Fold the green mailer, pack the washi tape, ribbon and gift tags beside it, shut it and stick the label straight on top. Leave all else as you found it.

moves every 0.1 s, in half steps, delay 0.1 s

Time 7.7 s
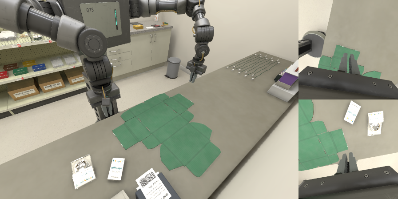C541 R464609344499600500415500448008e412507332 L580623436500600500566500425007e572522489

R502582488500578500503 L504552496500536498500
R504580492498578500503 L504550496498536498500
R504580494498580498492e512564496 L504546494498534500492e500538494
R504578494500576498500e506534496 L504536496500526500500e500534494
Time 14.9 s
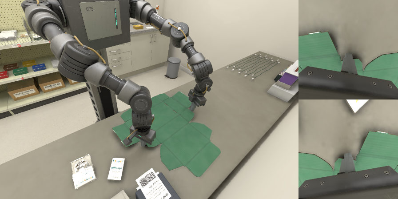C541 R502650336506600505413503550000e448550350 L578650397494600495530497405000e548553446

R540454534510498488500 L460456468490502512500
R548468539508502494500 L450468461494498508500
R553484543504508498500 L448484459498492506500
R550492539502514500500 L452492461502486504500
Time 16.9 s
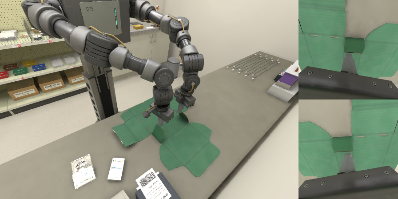C541 R520636359506600504425502566000e459543360 L552636385494600495548499412000e549543445

R392500535496484506500 L491502614504514494500e577484589
R382518537496486506500 L491518624504514494500e567498593
R380524535496488506500 L491524624506512496500e555508591
R380530535498488506500 L491530622506512496500e545516587
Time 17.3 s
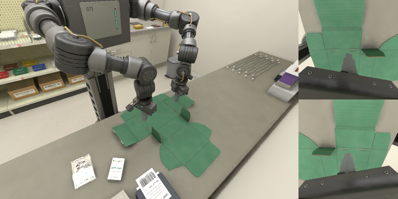C541 R500637365503600501419502558000e448542348 L550637406498600497540498408000e560542459

R384534537498488506500 L489534620504512498500e537514582
R388542537498488506500 L487540616504512498500
R398546537498490504500 L485544608504510498500
R420540531500494502500 L487538582502508498500
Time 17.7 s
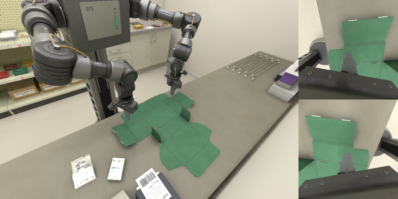C541 R476644372500600499414500551000e436547340 L548645430500600500532500405000e568545477

R444528523500496502500 L493528558e509526544
R472514510 L496514528502502500500e504518526
R490506504500498502500 L498506510
R500502500
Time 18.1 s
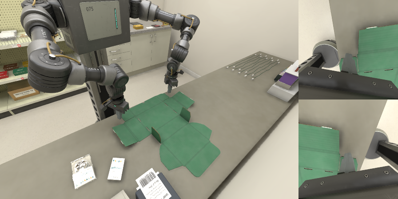C541 R466649376499600498413500549000e431552338 L546650441501600501529501404000e570550486

hold
hold
R498516502 L500516500500502500500
R496530504500502500500 L500530500
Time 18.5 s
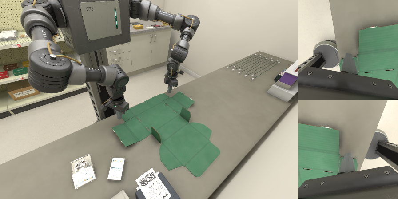C541 R467650376499600499413499549000e431552338 L546650441501600501529501404000e570550486

R496532504 L500532500
R500520502 L498520498
R506508504 L494508494
R510502510 L488502492
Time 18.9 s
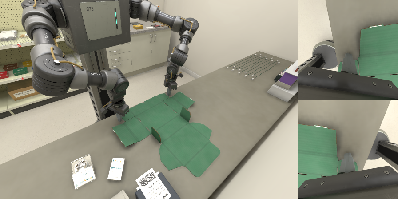C541 R466655377498600499413499549000e431557339 L546655440501600502529501404000e569554485

R512500512 L486502490
R512500510 L488502492
R510498508502500498500 L490498492498500502500
R510494506504500494500 L490496492494502506500
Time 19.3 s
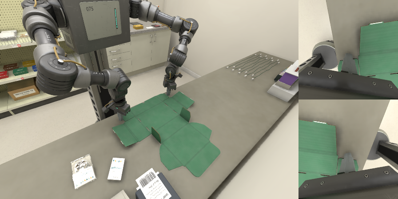C541 R468655378497600498413499549000e433557341 L545655440502600502529501404000e569554483

R510486506508500490500 L490488492492502510500
R510476508512500486500 L488478490490500514500
R514464514514500482500 L484464486486500516500
R522454518516500480500 L478454482484500520500
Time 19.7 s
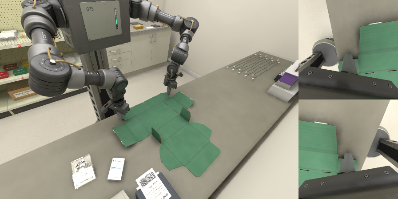C541 R468652378503600503413501550000e429556338 L545653439497600498529499404000e570553487

R532452526514500482500 L468450474484502518500
R540456532510500486500 L460456468488502514500
R548468539508502492500 L452470461494498508500e498488474
R552482539506506498500 L450484459498492506500e491492454
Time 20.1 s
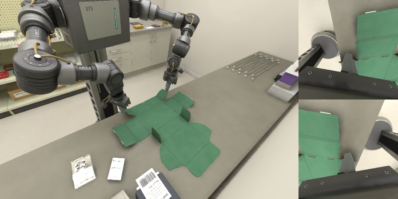C541 R473643383513599509414507550000e424552335 L539643435487599490529494405000e572549493

R552490537504512500500 L450490461500486504500e487498450
R550498541502518502500 L448498461502482502500e481514446
R549514543500520504500 L446514461504482500500e475524438
R546528541500518504500 L448528465504482500500
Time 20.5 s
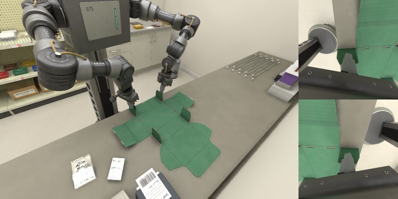C541 R484642391513599511419504559000e435552341 L528642426487599489539495408000e569549482

R540540536500516504500 L458540469504484500500
R530546526500514504500 L468546476504486498500
R518542516500512502500e522524528 L480542484504488498500
R508532508 L488532494
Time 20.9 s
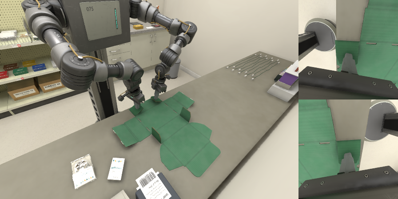C541 R492650398511599509426502567000e445558350 L520650421489599491549498413000e564556471

R504516504500502500500 L496516498500498500500
R500502502 L498502500
R500478502498500502500 L500478500500500498500
R502454500 L500454498502500498500
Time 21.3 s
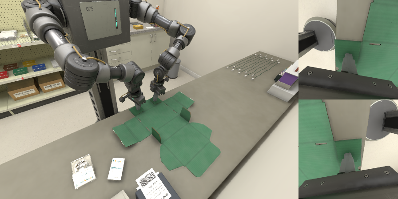C541 R492651399510599508427502569000e447559352 L519651420490599492551498414000e562558469

R502432500496500504500 L498432498502500496500
R498424502496496504510 L498426494502498496510
R488428512494476506500e530416506 L512440470502492502509
R476440520490452508531e536416516 L525462444500488506528e498468482
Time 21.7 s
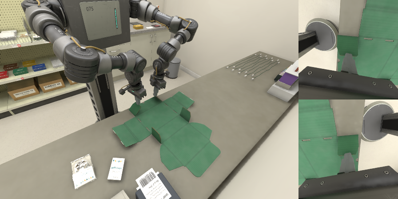C541 R492639399508599506426502567000e449552351 L519639419492599492552498414000e563551467

R470464530490432508500e536442528 L531492424496488508500e490488476
R470490540492420506536 L531514416494490508540e482506470
R472506538494416504500 L527526412494490510532
R474514532494416504528 L527530414496492508538
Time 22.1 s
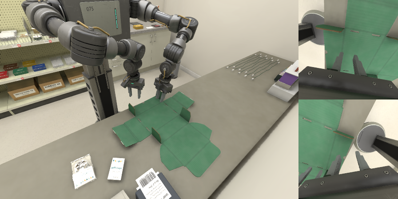C541 R486633406502600502403501523051e456539356 L525638403486599490559500419038e561548462

R480522524496414502500 L523534428496494506500
R486530516498416500525 L515538448496496504530
R492540510500424500500 L510542470496496502500
R496542510500436500511e508520514 L504544486498498500517
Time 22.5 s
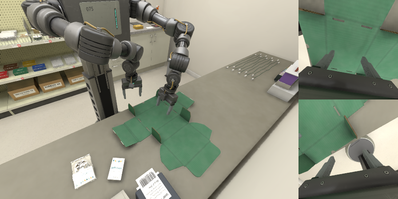C541 R482638410500600500407500463091e461541361 L530645389482598487562501421089e555553454

R502536508500456500500e508516514 L502542498
R504524508500474500500 L500538502
R502512504500488500500 L500532504
L500526504
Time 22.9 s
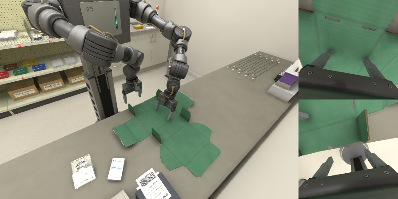C541 R483645412500600500422500438098e462544364 L530654389482597486562500422099e552558453

L500520506
L500522506
L500524506
hold
hold
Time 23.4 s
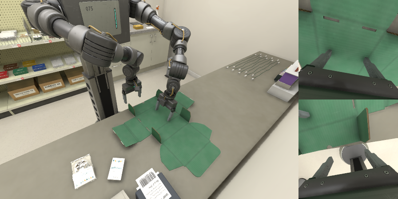C541 R482644412500600500422500438098e462545364 L530654389482597486562500422099e551559453

hold
hold
R506502496
hold
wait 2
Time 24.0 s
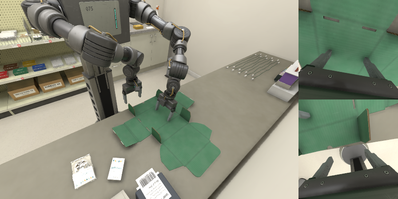C541 R483645412500600500422500438098e462545364 L530654389482597486562500422099e551559453

R508512492
R514522486
R516520484
R514508484
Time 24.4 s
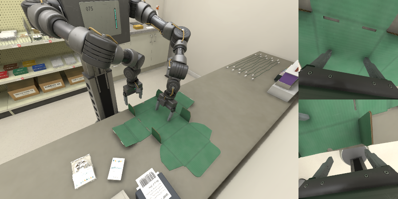C541 R484647410500600500422500438098e462546364 L530654389482597486562500422099e551559453

R516486480
R522466476
R524460474
R524464472500498500500
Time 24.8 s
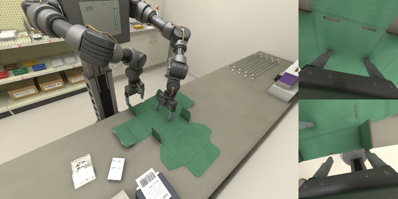C541 R487643407500600500422500438098e461544362 L530654389482597486562500422099e551559453

R524470470
R526476468
R526480468500498498500
R528484466502498496500
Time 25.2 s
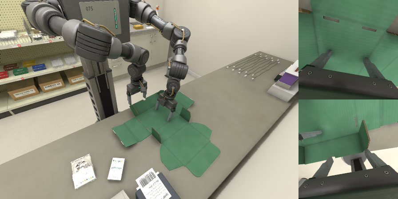C541 R491637402500600500422500438098e460538360 L530654389482597486562500422099e551559453

R528488466504492494500
R526492466504482492500
R526498464504472490500
R524504462504464490500e484488480
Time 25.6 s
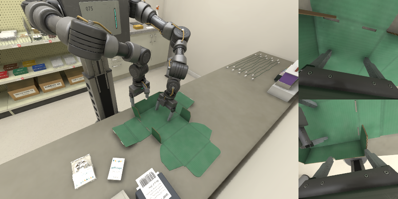C541 R496634396504600503427505432097e457535356 L530654389482597486562500422099e551559453

R520510464504460490500
R516514468502458490500
R510518474500460494500
R506520480498460498500
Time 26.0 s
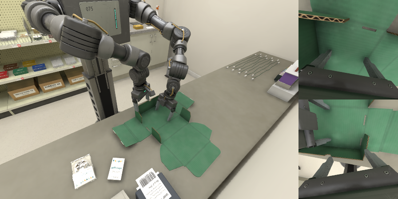C541 R499635389508599506451509413097e454533353 L530654389482597486562500422099e551559453

R496520488498460498500
R494522490496462498500
R496526492494478504500
R504530490492496508500 L500522506
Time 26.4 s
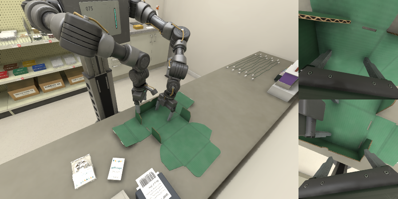C541 R498636389506600505471506404096e454532353 L530654389482597486562500422099e551560452

R512528488496514508500 L500512504
R516526488502524502500 L504502500
R514524488504518498500 L522488488502500494500
R508522492 L546476473502498488500
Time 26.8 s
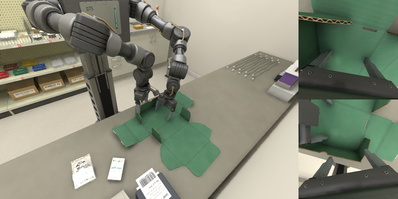C541 R499637389500600499460499408097e459533359 L530654389483598486562500422099e551559453

L568478463504498480500
R504522496506498494500 L586488459504498476497
L588496459504498476500
L582498461504498476500
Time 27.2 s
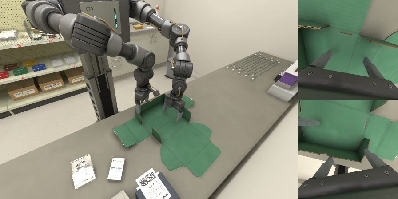C541 R500637388500600499459499409097e459533359 L547649382499599488563492423096e545554444

L560500471504500482500
L540500480502500488500
L522502490
hold
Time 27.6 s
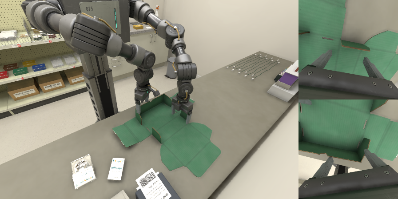C541 R500637388500600499459499409097e459533359 L555649378508599490562487423096e540554439

hold
hold
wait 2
L504506494
L504508492
